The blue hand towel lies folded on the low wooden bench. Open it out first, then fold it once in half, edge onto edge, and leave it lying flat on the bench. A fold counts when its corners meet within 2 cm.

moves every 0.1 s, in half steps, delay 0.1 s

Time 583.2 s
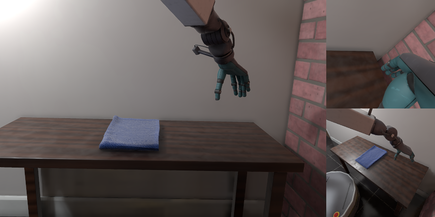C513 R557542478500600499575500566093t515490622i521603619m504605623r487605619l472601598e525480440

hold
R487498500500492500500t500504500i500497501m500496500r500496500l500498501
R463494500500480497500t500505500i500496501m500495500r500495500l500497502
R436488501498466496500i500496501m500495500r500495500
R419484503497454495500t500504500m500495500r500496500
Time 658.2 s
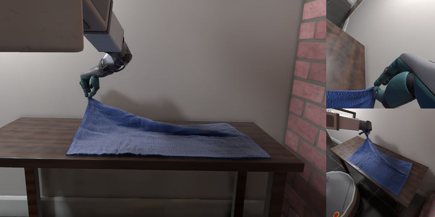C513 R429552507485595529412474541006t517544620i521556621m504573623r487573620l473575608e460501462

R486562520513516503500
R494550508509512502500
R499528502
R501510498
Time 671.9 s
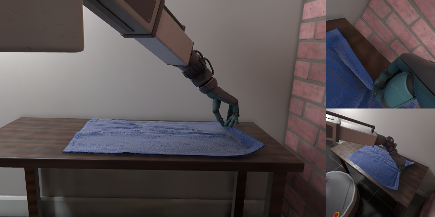C513 R554567474507600493600493506000t517542621i522557621m505548618r487558620l472575608e511507453

R408502498503500497500
R406502500
R406502500501502498500
R406502500
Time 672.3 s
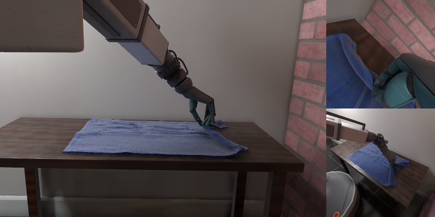C513 R534566473510599495599490506000t517542621i522557621m505548618r487558620l472575608e493507451

R408502498
R408502498500500500500
R409502499500502500500
R408502501
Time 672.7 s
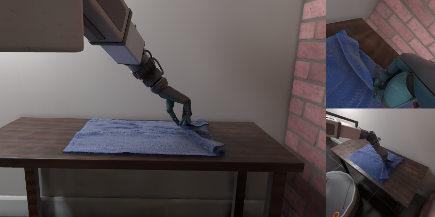C513 R514567473512599495599488505000t517542621i522557621m505548618r487558620l472575608e475507450

R406504500
R406504500
R409502499
R413502500500502503500
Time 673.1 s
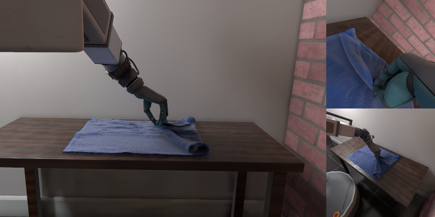C513 R495567473512599495599488504000t517542621i522557621m505548618r487558620l472575608e459508449

R425502499
R440502499
R466500500
hold
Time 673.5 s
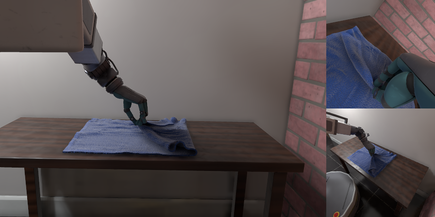C513 R479567473512599496599488503000t517542621i522557621m505548618r487558620l472575608e446508449

hold
R503500500499500502500
hold
R502500501
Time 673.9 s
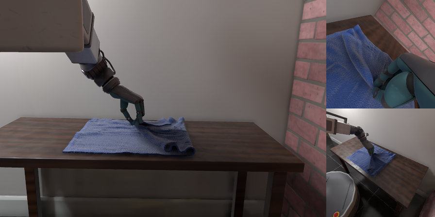C513 R477567473511599495599489503000t517542621i522557621m505548618r487558620l472575608e444508449

R490482502501500493500
R473458501500500482500
R454442498499500473500
R443440499499500470500
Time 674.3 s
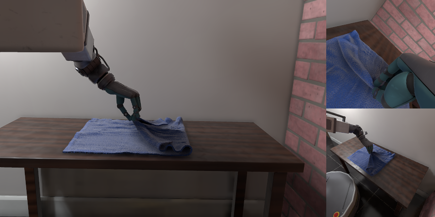C513 R474562473520598495598480503000t517542621i522556621m505548618r487558620l472575608e440506449

R429464500500502482500
R418500501500504497500
R411528501498508512500
R409540499499510520500
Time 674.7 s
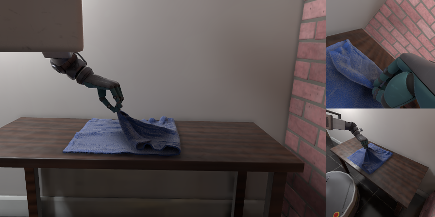C513 R459557473529596495596471501000t517542621i522556621m505548618r487558620l472575608e424504450

R412546499499508526500
R416550500498508530500
R429544500497508529500
R455528501498504521500
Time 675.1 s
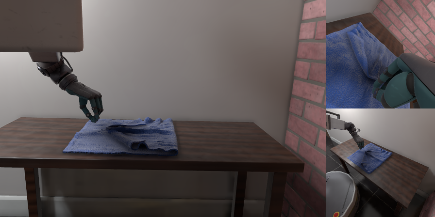C513 R440567473512599493599488495000t517543620i521554621m505548618r487558620l472575608e414507453

hold
hold
hold
R514496502498498499500t498490502i500508502m499512504r500504500l499491501
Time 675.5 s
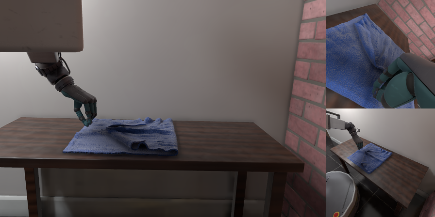C513 R436569473505600492600494494000t517543620i521554621m505549618r487558620l472575608e412508454

R528494500497498500500t498487502i500512503m499513504r500508500l499495500
R534494500497498500500t498485501i500514502m499518503r500510500l500499500
R536494501497498500500t499487500i500512500m500514501r500509500l501505499
R536494501497498500500t500488500i500511500m500513501r500510500l501508499
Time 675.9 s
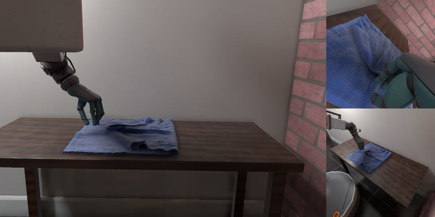C513 R441568473506599490600494496021t515529622i521567623m504565623r487567620l472571608e416507454

R536496501497498500500m500508500r500508500
R536498501t500495500
R537500500m500502500
R535500498
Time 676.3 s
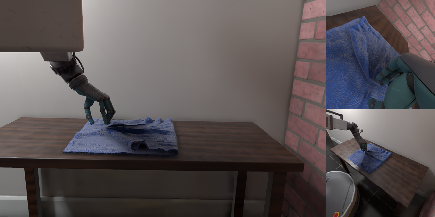C513 R448567473506599488600494497041t515520622i522576623m504576623r487576620l472578607e422507455

R535502498501498498500
R536502501
R533502501
R521500500501500498500
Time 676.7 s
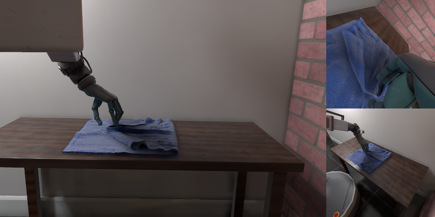C513 R455568473506599489600493498042t515519622i522576623m504576623r487577620l472578607e427507454

hold
hold
hold
R502506501
R502518501e499520502
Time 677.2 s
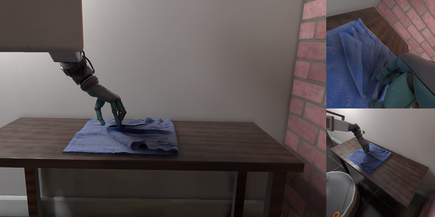C513 R457568473507599489600493498042t515519622i522576623m504576623r487577620l472578607e429507454

R501532498e497534500
R501536498e498538499
R500528500
R502514501
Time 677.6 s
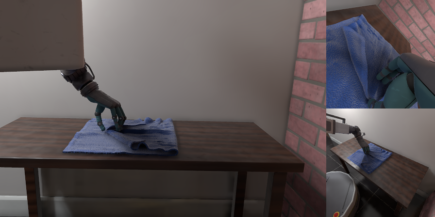C513 R457574473507599489600493498042t515519622i522576623m504576623r487577620l472578607e429513454

hold
Ri499500500
hold
hold
R498494499498506496500
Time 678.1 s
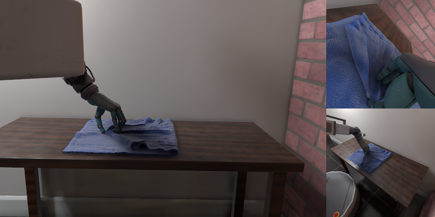C513 R457575473507599489600493498042t515519622i521576623m504576623r487577620l472578607e429515454

R496488499495512490500
R491490498493516489500
R488496498494514492500
R491504498497510495500
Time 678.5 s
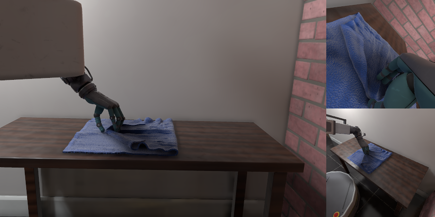C513 R456574473511598486599487491042t515519622i521576623m504576623r487577620l472578607e427515457

R498510499
Ri501500499
hold
hold
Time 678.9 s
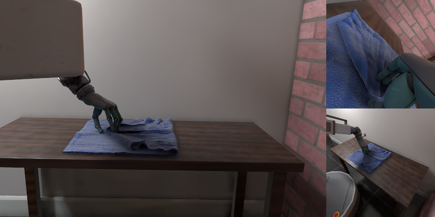C513 R455575472513598484598485487042t515519622i521576623m504576623r487577620l472578607e425517459

hold
Ri499500501
Rt501511500i500493500m500490500r500489500
Rt503524498i501493500m499491500r499491501
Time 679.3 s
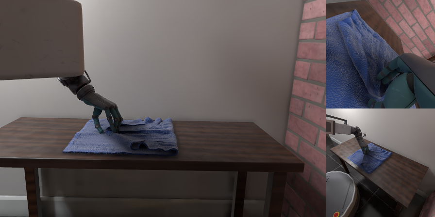C513 R455575472513598484598485487041t515519622i521576623m504576623r487576620l472578607e425517459

Rt503525497i501492500m500490500r500491500
Rt503520496i500493500m500489498r500492499
Ri500492500m501489498
Ri499489498m501489497
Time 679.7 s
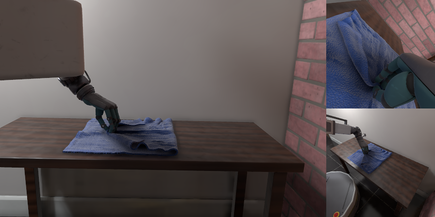C513 R455575472513598484598485487003t518546619i522566623m504561622r487563620l472578607e425517459

Ri499486496m501489496
Ri499484496
Ri499487496
Ri499488496
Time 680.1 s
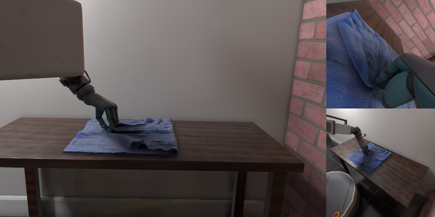C513 R455575472513598484598485487000t518543620i522559622m505553620r487561619l472578607e425517459

hold
hold
R493490499
R484478500
R476474501
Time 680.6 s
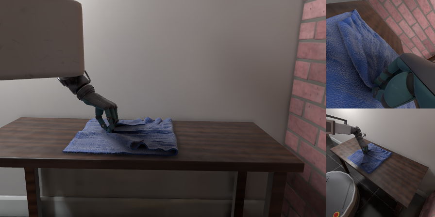C513 R455574472513598484598485487000t518543620i522557621m505552620r487561619l472578607e424516459

R473476501
R482484500
hold
hold
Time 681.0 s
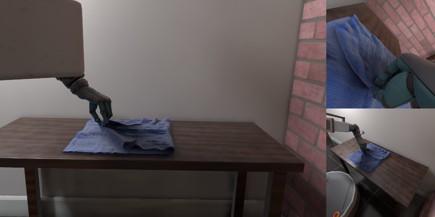C513 R450569472513598484598485487000t518543620i522557621m505552620r487561619l472578607e420512459

hold
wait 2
R487484500501496498500
R473470498505494497500
R463470498505492497500
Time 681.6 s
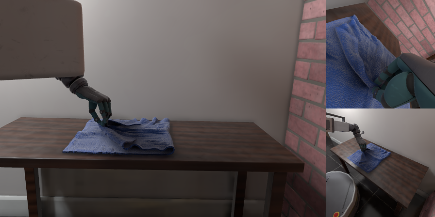C513 R449568472514598485598484488000t518543620i522557621m505552620r487561619l472578607e419511458

R459482499504492498500
R456496502504494498500
R456508502503494500500
R460518501
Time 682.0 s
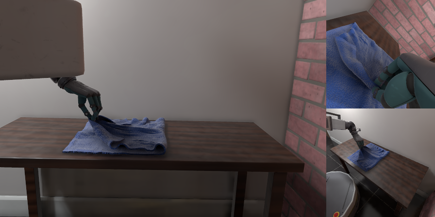C513 R440564473517598489598482493000t518543620i522557621m505552620r487561619l472578607e411508455

R467522501500496500500
R482516500
hold
hold
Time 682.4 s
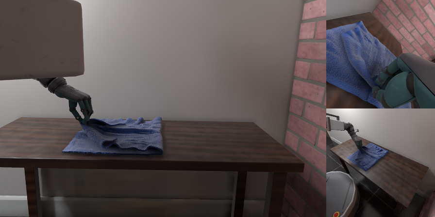C513 R433568473518598490598482495000t518543620i522557621m505552620r487561619l472578607e405512455

hold
hold
hold
R502518501500500503500
R504536501500500506500
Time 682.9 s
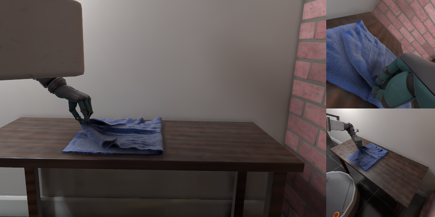C513 R433568473517598490598482495000t518543620i522557621m505552620r487561619l472578607e405512455

R504538501500502506500
R503528500500502506500
R503514500
hold
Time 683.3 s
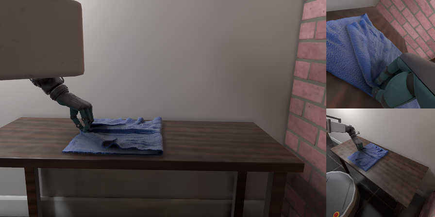C513 R433576473513599490599486494000t518543620i522557621m505552620r487561619l472578607e406517455

hold
R500502500
hold
R497502500
R492500501
R487500500500498500500
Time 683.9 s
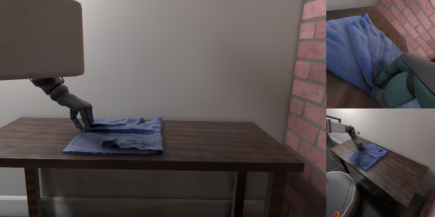C513 R433576473513599490599486494000t518543620i522557621m505551619r487561619l472578607e407517455

R487502500
R492500501
hold
R500500500
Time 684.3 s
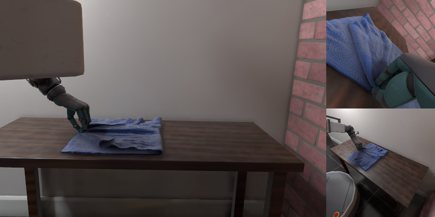C513 R431576473514599490599486495000t518543620i522557621m505551619r487561619l472578607e404517455

hold
Rt496490502i499505502m499511504r500501500l500488501
R500496500t495484502i498510502m499517504r500505500l499492501
R498494499t495479501i498515502m498522503r501509500l500497500
R496494499t499485500i498517500m499521500r500510500l501504500
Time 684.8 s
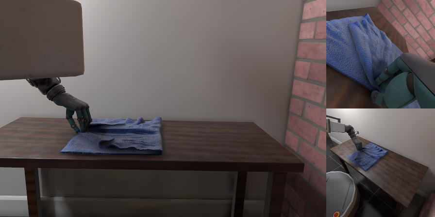C513 R430575473514599490599486495017t515532622i521564623m504564623r487564619l472570608e404517455

R496494499t501491500i500513500m500511500r500510500l501507499
R494494500i501506499m501503500r500507500l500506499
R493492499i501500499m501498500
R491488498
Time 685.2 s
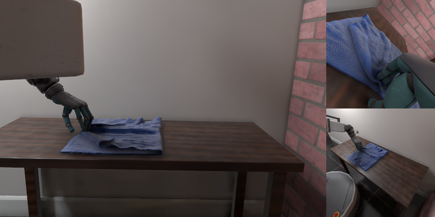C513 R429574473514599490599486495043t515520622i521578623m504578623r487576619l472577607e403516455

R493482499
R497472500
R502466501500498500500
R508464506500486500500
